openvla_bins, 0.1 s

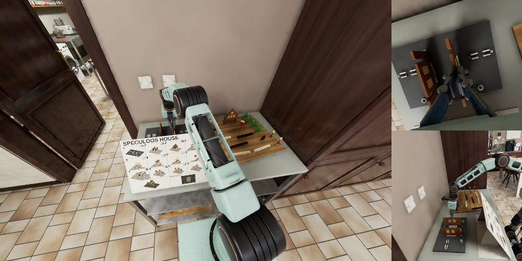R -166 -34 937, -3 59 81, 99 -11 12, 6. Base. Camera 743, 0 -72 -70

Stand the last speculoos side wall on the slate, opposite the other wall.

128 131 131 128 128 128 0 128 128 128
